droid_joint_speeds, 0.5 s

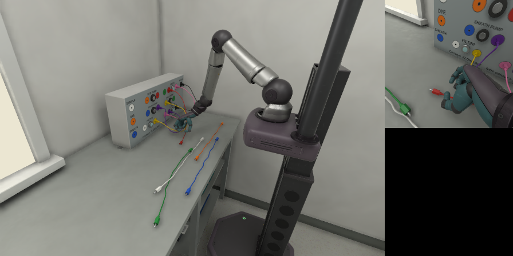R joints 21 60 -8 102 95 46 -113, 523 -67 899, -8 43 -90, 98 19 0, 13, tips 18 27 107, 17 67 108, 7 44 75, -10 41 66, -21 39 59. Torso joints 818. Base. Camera 74 862 1455, 34 -82 -45, -92 -40 4

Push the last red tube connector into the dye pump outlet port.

[0.00, 0.04, 0.02, -0.01, 0.02, -0.01, -0.02, 0.86, 0.000, 0.000, 0.000, 0.000, 0.000, 0.000, 0.000, 0.000, 0.000, 0.000, 0.000, 0.000, 0.000, 0.000, 0.000, 0.000, 0.000, 0.000, 0.000]
